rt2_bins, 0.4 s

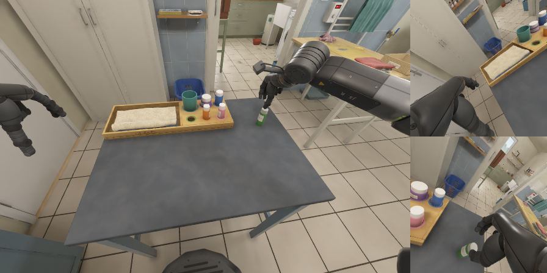R 615 -322 123, 8 -1 -100, 97 -22 8, 42, tips 15 18 124, 24 75 126, 6 75 126, -10 41 65, -21 39 59. L 456 299 202, 0 0 -100, -100 0 0, 96, tips 15 12 123, 23 -105 124, 6 -106 126, -10 -40 66, -21 -39 60. Base. Head -9 37. Camera 169 -14 449, 66 -12 -74, -15 -99 3

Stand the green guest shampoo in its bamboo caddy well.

0 126 114 119 128 127 125 143 128 128 128 128 128 128 128 128 128 128 128 128 128 128 128 128 128 128 128 128 128 0 128 128 128 128 128 128 128 128 128 128 128 128 128 128 128 128 128 128 128 128
